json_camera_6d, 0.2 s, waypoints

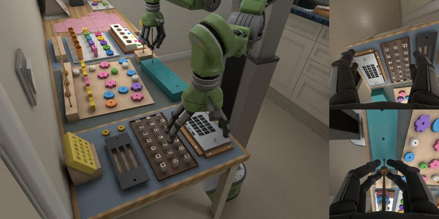R -52 -295 1043, -2 77 63, -88 29 -38, 12, tips 18 -14 147, 18 14 147, -18 14 147, -18 -14 147. L 86 58 607, -2 77 64, -99 8 -13, 126, tips 18 74 147, 18 -74 147, -18 -74 147, -18 74 147. Base. Camera 576, 2 -77 -64
{"right": {"position": [-0.052, -0.295, 1.043], "rotation": [0.474, 0.566, -0.674, -0.880, 0.286, -0.378], "gripper": 0.012, "thumb": [0.018, -0.014, 0.147], "index": [0.018, 0.014, 0.147], "middle": [-0.018, 0.014, 0.147], "ring": [-0.018, -0.014, 0.147]}, "left": {"position": [0.086, 0.058, 0.607], "rotation": [0.158, 0.632, -0.759, -0.987, 0.085, -0.134], "gripper": 0.126, "thumb": [0.018, 0.074, 0.147], "index": [0.018, -0.074, 0.147], "middle": [-0.018, -0.074, 0.147], "ring": [-0.018, 0.074, 0.147]}, "base": [0.000, 0.000, 0.000]}

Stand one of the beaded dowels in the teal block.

{"right": {"position": [-0.056, -0.287, 1.058], "rotation": [0.475, 0.567, -0.673, -0.880, 0.286, -0.380], "gripper": 0.013, "thumb": [0.018, -0.014, 0.147], "index": [0.018, 0.014, 0.147], "middle": [-0.018, 0.014, 0.147], "ring": [-0.018, -0.015, 0.147]}, "left": {"position": [0.086, 0.058, 0.607], "rotation": [0.158, 0.632, -0.759, -0.987, 0.084, -0.135], "gripper": 0.126, "thumb": [0.018, 0.074, 0.147], "index": [0.018, -0.074, 0.147], "middle": [-0.018, -0.074, 0.147], "ring": [-0.018, 0.074, 0.147]}, "base": [0.000, 0.000, 0.000]}
